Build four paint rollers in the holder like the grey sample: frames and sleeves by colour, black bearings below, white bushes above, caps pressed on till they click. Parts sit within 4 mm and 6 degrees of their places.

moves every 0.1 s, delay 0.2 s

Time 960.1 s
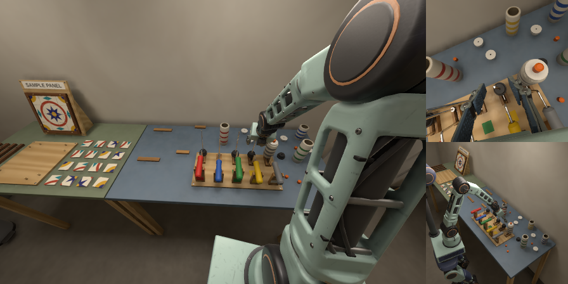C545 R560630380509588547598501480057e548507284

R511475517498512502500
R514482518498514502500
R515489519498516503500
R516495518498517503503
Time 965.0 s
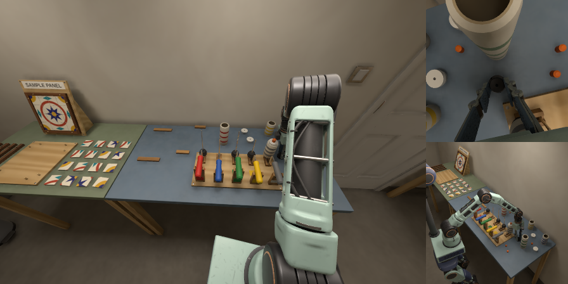C545 R605660386520598500496500400035e559539324

R493456506500497500500
R490455510499495500500
R487458513499493500500
R483460517500491500500
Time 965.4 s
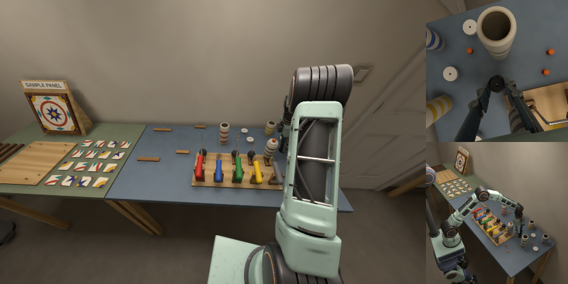C545 R604645388520598501499501400035e557532319

R480464519500489500500
R477470521500487500500
R473473523500486500500
R471477522500484500500
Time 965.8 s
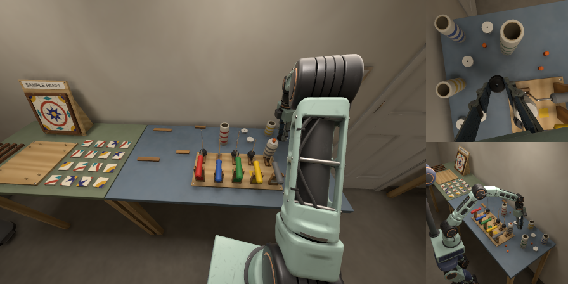C545 R596628395520598503512500401035e554528315

R470480521500483500500
R468485519500482500500
R467489517500482500500
R467492514500482500500
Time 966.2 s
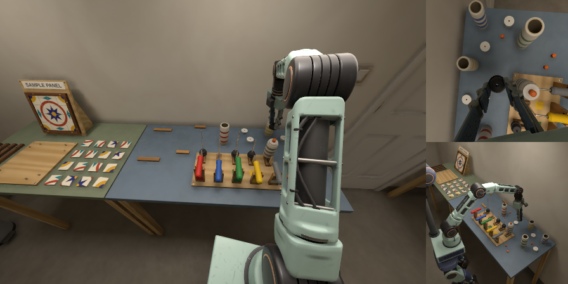C545 R584617404519598508535500407035e551528315

R468494511500482500500
R467496508500482500500
R467498506500482501500
R468500502500482501500
